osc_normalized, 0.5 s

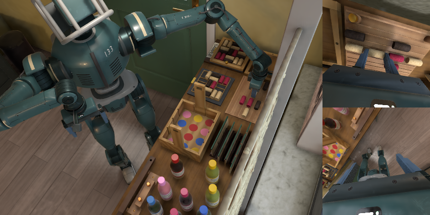R 333 -115 352, 0 0 -100, 0 -100 0, 110. L 322 637 38, -2 1 -100, 60 -80 -2, 44. Base. Camera 968 6 1221, -55 13 -82, 42 90 -13

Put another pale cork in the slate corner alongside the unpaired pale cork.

[0.000, 0.000, 0.000, 0.000, 0.000, 0.000, -1.00, -0.148, -0.094, 0.200, -0.014, -0.004, -0.006, 0.31, 0.000, 0.000, 0.000]
